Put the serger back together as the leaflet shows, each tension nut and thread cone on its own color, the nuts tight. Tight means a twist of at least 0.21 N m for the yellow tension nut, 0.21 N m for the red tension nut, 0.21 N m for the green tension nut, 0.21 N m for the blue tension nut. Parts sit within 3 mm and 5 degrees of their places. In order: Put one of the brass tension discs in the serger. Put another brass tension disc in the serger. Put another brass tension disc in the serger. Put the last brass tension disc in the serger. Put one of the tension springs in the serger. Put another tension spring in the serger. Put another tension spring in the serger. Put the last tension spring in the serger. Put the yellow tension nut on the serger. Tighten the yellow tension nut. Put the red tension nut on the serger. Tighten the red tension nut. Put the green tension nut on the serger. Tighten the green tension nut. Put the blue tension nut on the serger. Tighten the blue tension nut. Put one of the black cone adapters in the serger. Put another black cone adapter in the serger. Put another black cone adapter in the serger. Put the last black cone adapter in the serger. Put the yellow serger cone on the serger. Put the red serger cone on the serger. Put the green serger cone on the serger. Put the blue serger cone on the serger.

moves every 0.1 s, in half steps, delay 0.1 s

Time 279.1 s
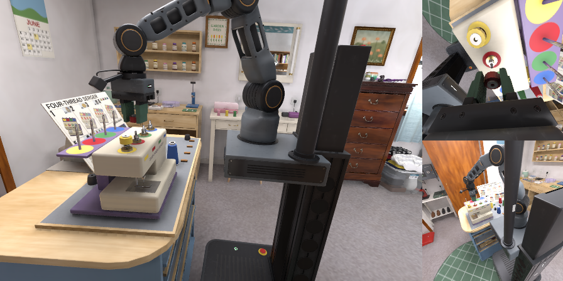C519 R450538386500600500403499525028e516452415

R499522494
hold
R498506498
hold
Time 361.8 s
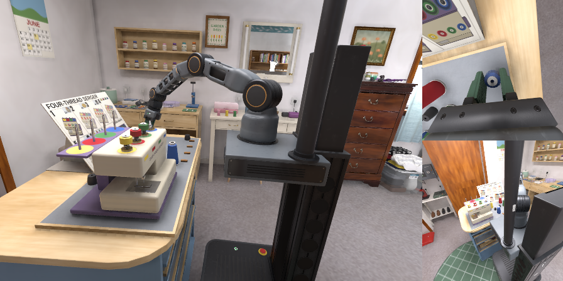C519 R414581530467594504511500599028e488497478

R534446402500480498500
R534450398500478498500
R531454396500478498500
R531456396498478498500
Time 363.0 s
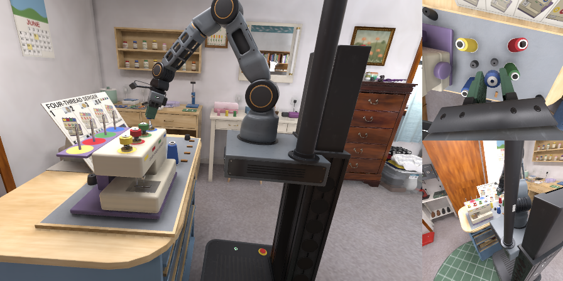C519 R436551464469594488463499593028e514451443

R530464390500478498500
R530464390500478498500
R530464390500478498500
R530466389500478498500
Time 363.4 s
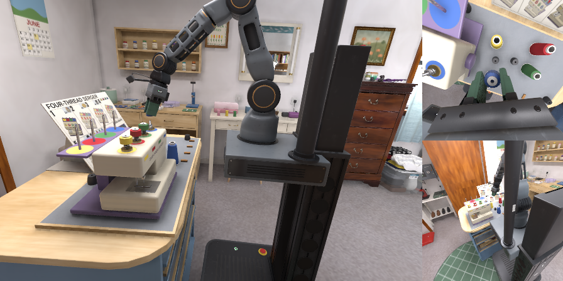C519 R443543442471594484449499586028e524446435

R530470390500478498500
R528476399500484498500
R523482408498490498500
R517496430
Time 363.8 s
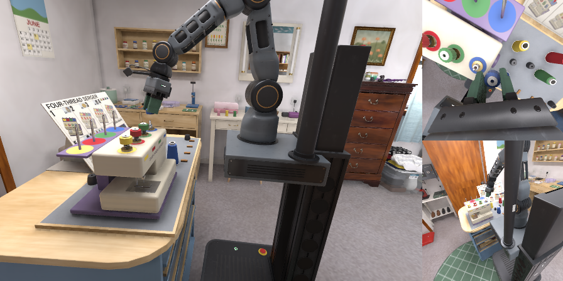C519 R450537422474594480440500580028e532444431

R510510453500498500500
R503518475
R500518490
hold
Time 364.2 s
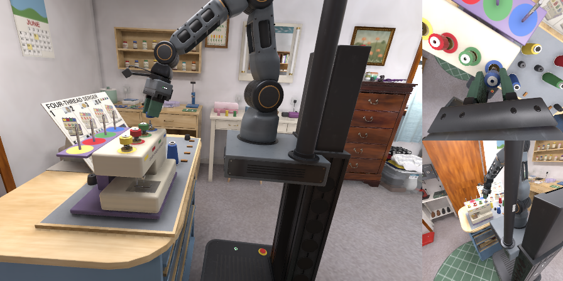C519 R451539416474594480439500579028e531445430

R497504496
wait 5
R497504494
hold
hold
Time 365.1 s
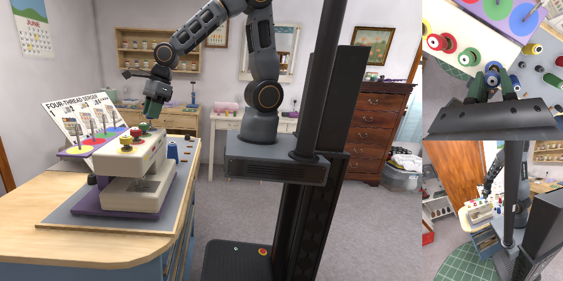C519 R451540416474594480439500579028e531445430

hold
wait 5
R497506496
R495508497
R495510497
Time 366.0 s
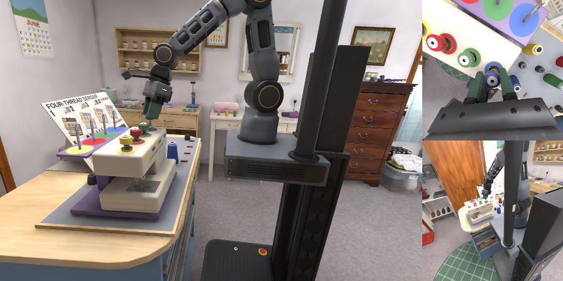C519 R451541416474594480439500579028e530445430

R497510496
R499510496
R499510496
hold
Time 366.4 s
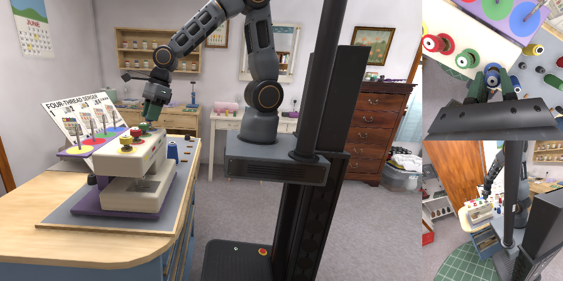C519 R450542416474594480439500579028e529445430

hold
hold
R499506496
R499510496
R499510496
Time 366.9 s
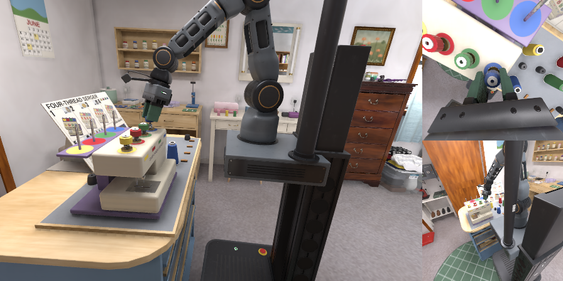C519 R450543416474594480439500579028e529445430

R499508496500500498514
hold
hold
hold
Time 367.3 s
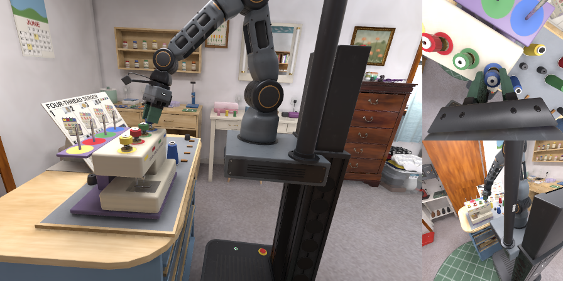C519 R451544416474594479439500579028e528445430

hold
hold
R497502494502500500500
hold
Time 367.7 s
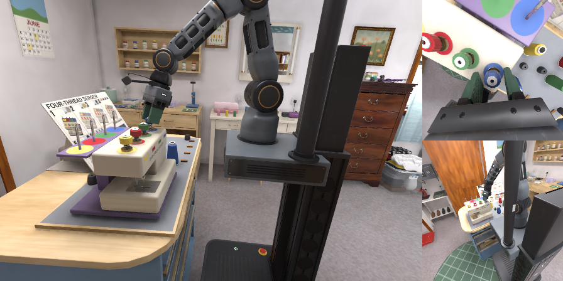C519 R451544416474594479439500579042e528445430

R499502496
hold
hold
R497504496503500495500
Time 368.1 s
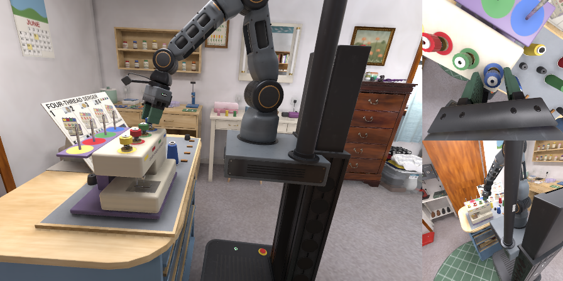C519 R451544416474594480439500579042e528445429

R497504496506500491500
R499506496512500486500
R499506496515500481500
R499506496518500476500
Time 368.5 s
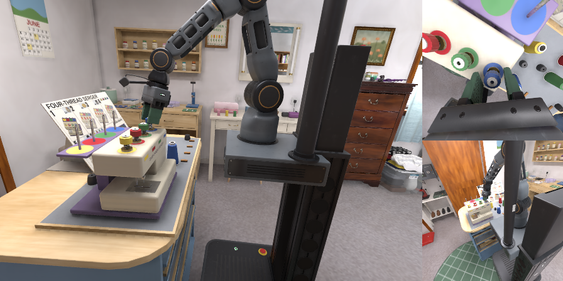C519 R451544416479597484439500579042e526446429

R499504496518500476500
R500504498517500481500
R500504498512500486500
R497506496508500490500
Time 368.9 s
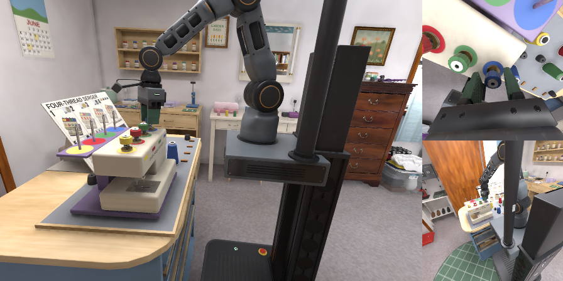C519 R451545416496600497439500579042e519448426

R497504496505500493500
hold
hold
hold
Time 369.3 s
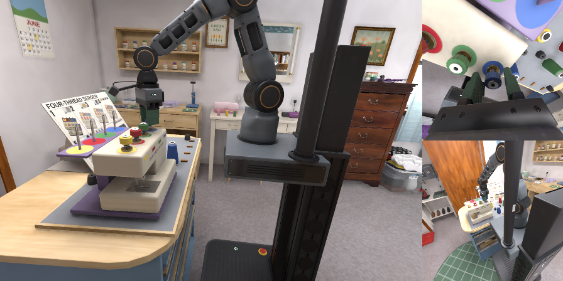C519 R451545416500600500439500579042e518449425

hold
R498504498502500500474
hold
hold
R499504496
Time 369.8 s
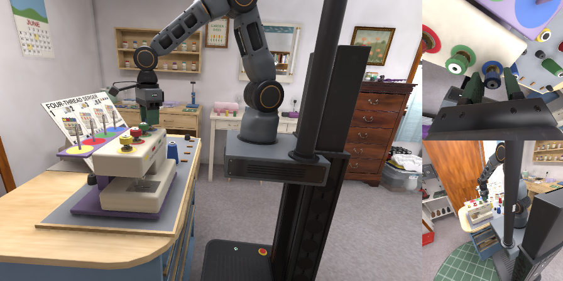C519 R451545416500600500439500579041e518449425

hold
hold
R499504496500508500500
R499504496500546500500
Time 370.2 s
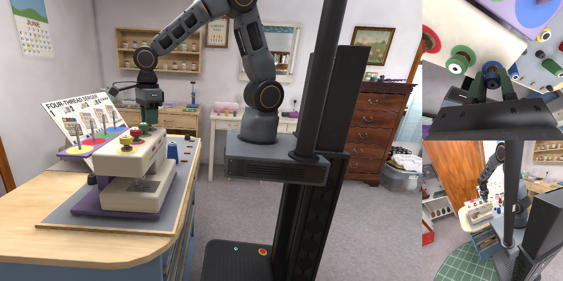C519 R451545416500600500439500579028e518449425

R499504496500586500500
R499504496500608500500
R499504496500614500500
R499504496500614500500
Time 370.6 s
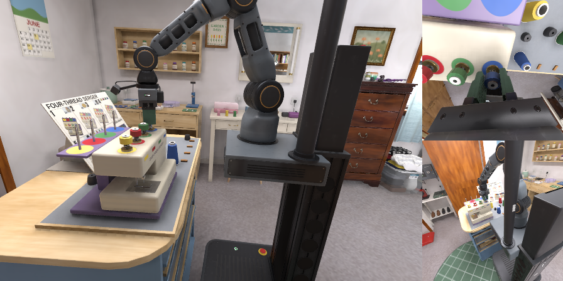C519 R451545416500600500496500600028e518449425

R499504496500614500500
R499504496502614500500
R499504496502614500500
R499504496500612500500
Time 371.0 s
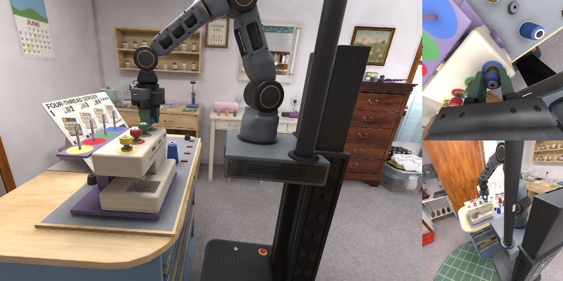C519 R451545416500600500564500577028e518449425

R499504496500612500500
R497504496502612500500
R497504496502614500500
R497504496502614500500
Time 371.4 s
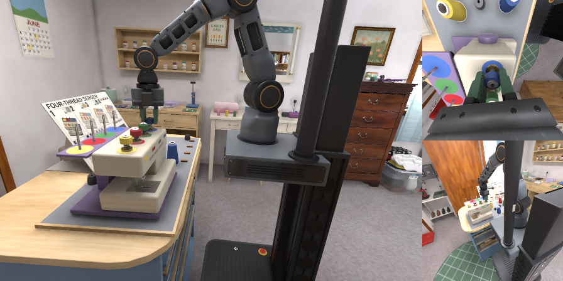C519 R451545416500600500600500496027e518449425

R497504496500614500500
R497504496500614500500
R499504496502606500510
R499504496500572500500
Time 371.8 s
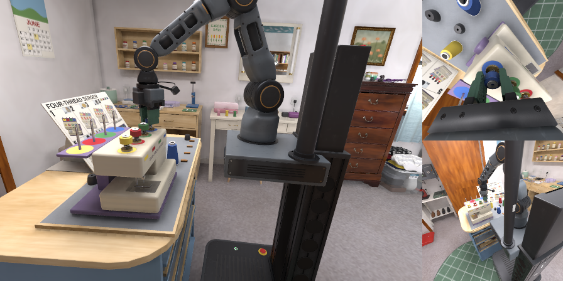C519 R451545416500600500572500431027e518449425

R499504496500534500500
hold
hold
R497502496
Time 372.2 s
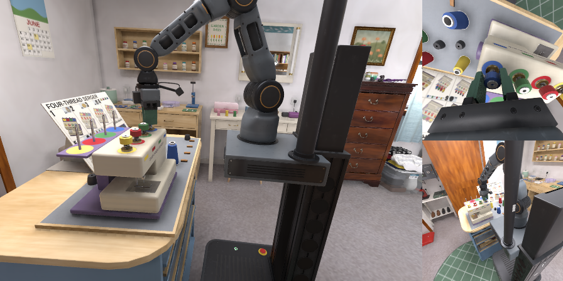C519 R451546416500600500545500411037e518449425

hold
hold
hold
R498502498500454498500
R498502498500408498500
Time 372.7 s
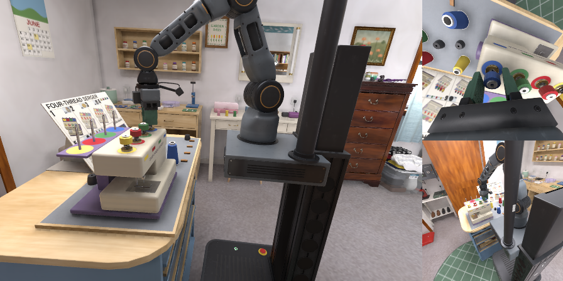C519 R451545416500600500555500417037e517449425

R499504496500388500500
R499504496500388500500
R499502496500386500500
R498502498500384500500
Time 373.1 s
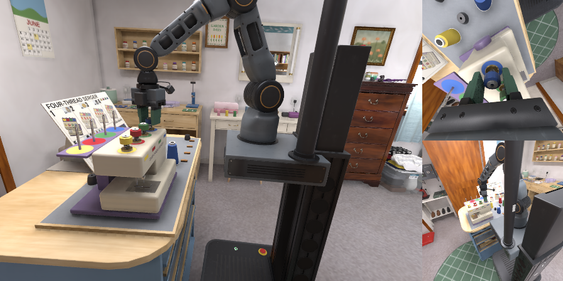C519 R451545416500600500596500473037e517449425

R498502498500384500500
R497502496500386498500
R497502496500386498500
R499504496500386500500
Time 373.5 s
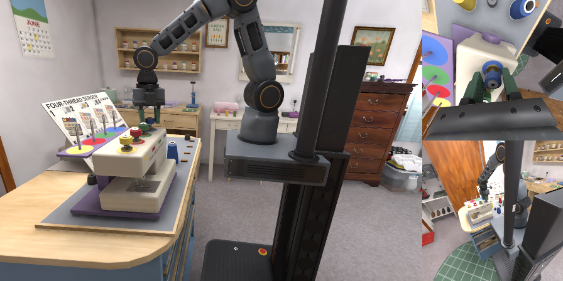C519 R451545416500600500579500562037e517449425

R500502498500386500500
R500502498500386500500
R497502496500386498500
R497504496500386498500
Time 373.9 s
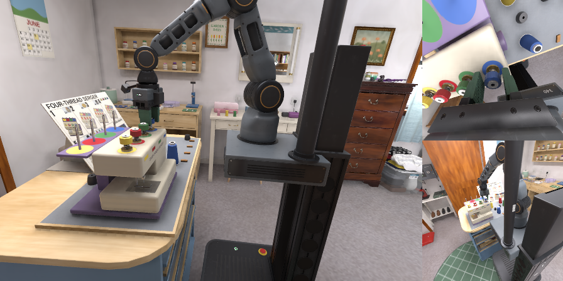C519 R451545416500600500507500600037e518449425

R497502496500388500500
R500502498500386500500
R500502498500386500500
R497502496500386500500
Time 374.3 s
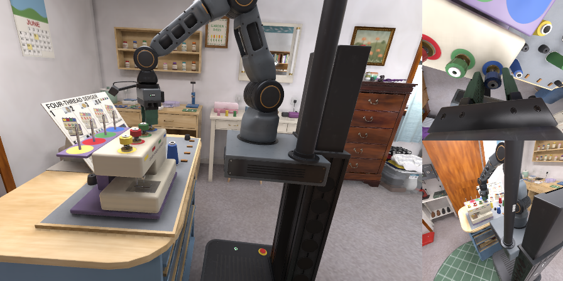C519 R451545416500600500432500573037e518449425

R497502496500386500500
R499502496500386500500
R500504498500386498500
R498504498500388498500
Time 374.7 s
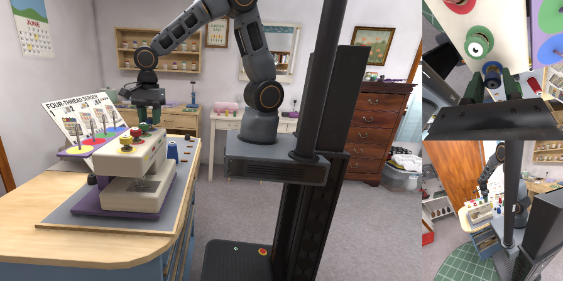C519 R451545416500600500400500509037e518449425

R497502496500388500500
R499502496500386500500
R500502498500384500500
R498502498500386500500
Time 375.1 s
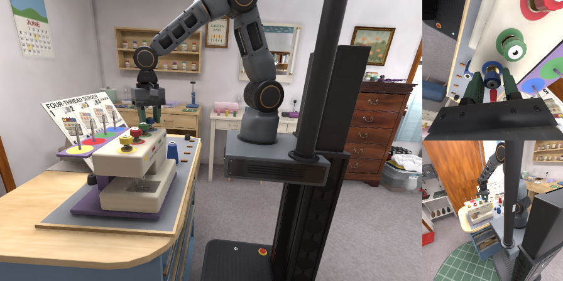C519 R451545416500600500433500425037e517449425

R498502498500386500500
R499502496500394500479
R499504496500428500500
hold
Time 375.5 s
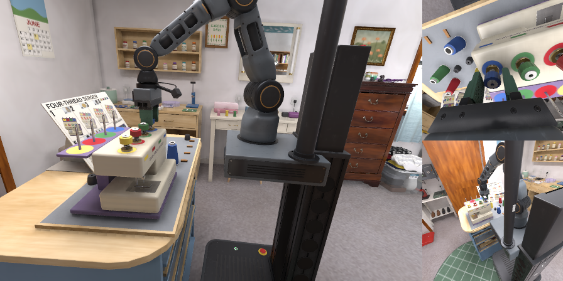C519 R451545416500600500498500400037e518449425

R497502496500534498500
R497502496500586500500
R497502496500610500500
R497502496500614500500
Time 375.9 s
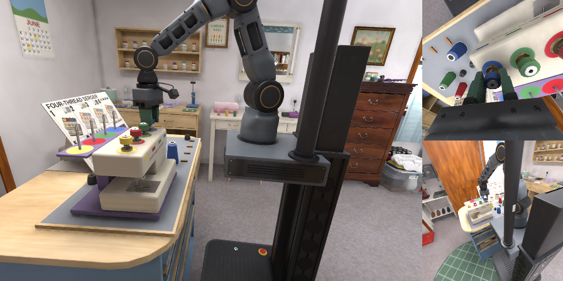C519 R451545416500600500462500407029e518449425

R497502496500614500500
R497502496500614500500
R497502496502614500500
R497502496502614500500
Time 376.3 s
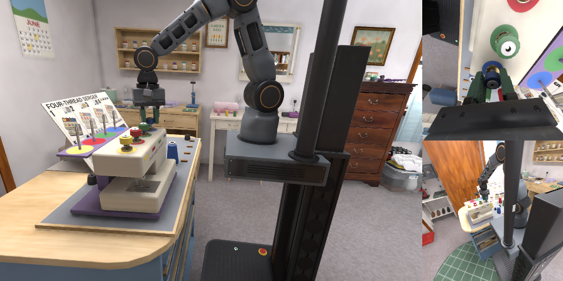C519 R451545416500600500406500466029e518449425

R497502496500614500500
R497502496500614500500
R497502496502614500500
R497502496502616500500
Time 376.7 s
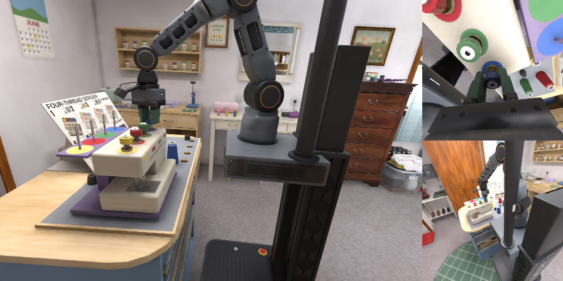C519 R451545416500600500416500555029e518449425

R497502496500614500500
R497502496500614500500
R497502496502614500500
R497502496502614500500
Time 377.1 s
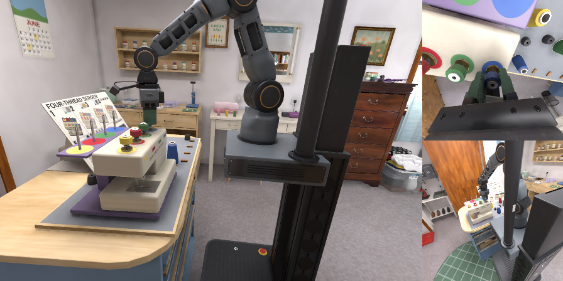C519 R451545416500600500484500599029e517449425

R497502496502614500500
R497502496502614500500
R497502496502614500500
R497502496502614500500
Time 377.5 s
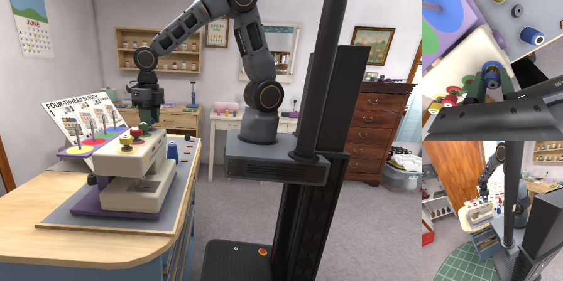C519 R451545416500600500562500578029e517449425

R497502496502614500500
R497502496502614500500
R497502496502614500500
R497502496502614500500
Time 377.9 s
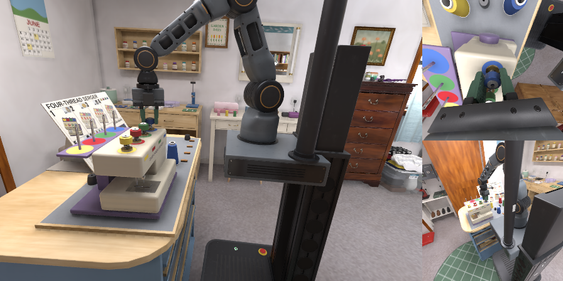C519 R451545416500600500599500517029e517449425

R497502496502614500500
R497502496502614500500
R497502496500614500500
R497502496500606500510
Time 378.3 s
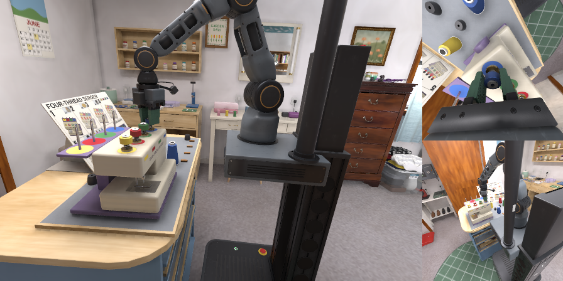C519 R451545416500600500579500439029e517449425

R497502496500572500508
R497502496500534500500
hold
hold
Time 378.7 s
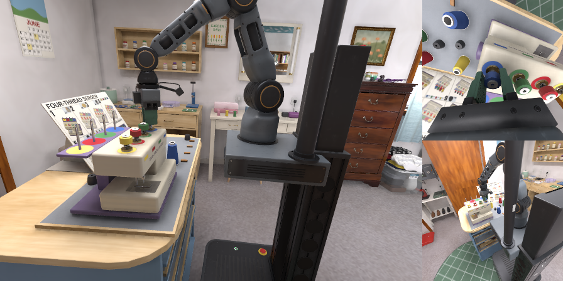C519 R451545416500600500545500411037e518449425

hold
hold
hold
R499502496500454498500
R499502496500408498500
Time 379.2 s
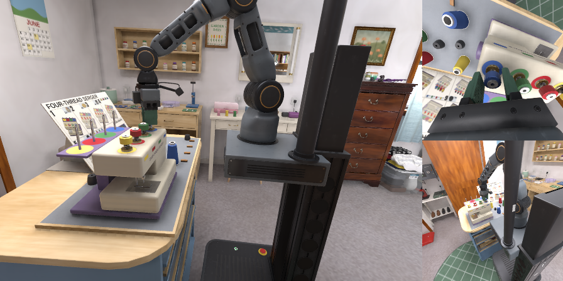C519 R451545416500600500556500417037e517449425

R497504496500388500500
R498504498500388500500
R500502498500388500500
R500502498500386500500
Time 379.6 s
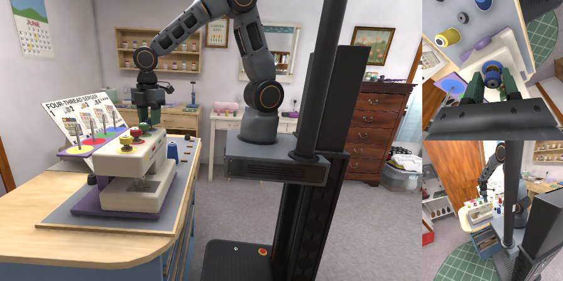C519 R451545416500600500599500484037e517449425

R499502496500386500500
R497504496500386500500
R497502496500386500500
R498502498500386498500
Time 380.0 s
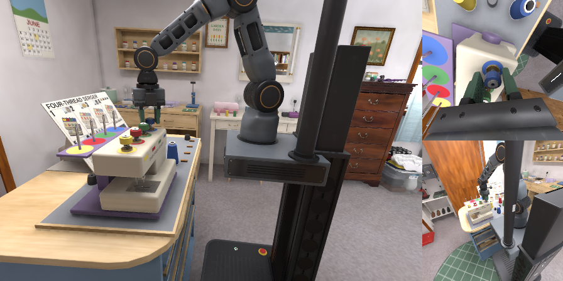C519 R451545416500600500579500562037e518449425

R500502498500386498500
R499504496500388500500
R499504496500388500500
R497502496500386500500
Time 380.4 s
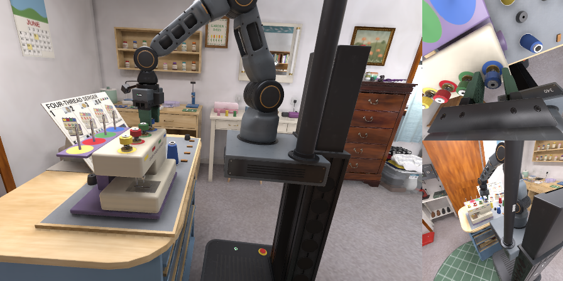C519 R451545416500600500518500598037e518449425

R498502498500386500500
R498502498500386500500
R499502496500386500500
R497502496500386498500
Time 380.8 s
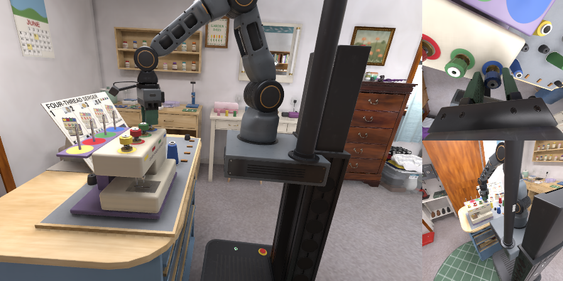C519 R451545416500600500439500579037e518449425

R497504496500388498500
R498504498500386500500
R500504498500386500500
R500502498500386500500
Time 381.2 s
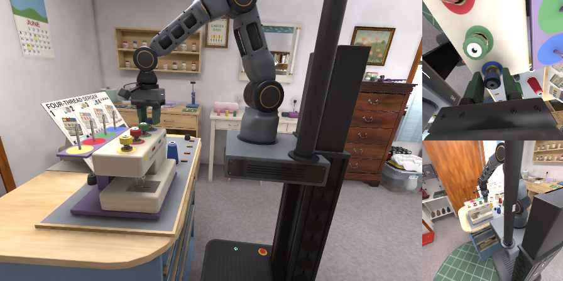C519 R451546416500600500400500509037e517449425

R499502496500386500500
R497502496500386500500
R497502496500388500500
R497502496500386500500
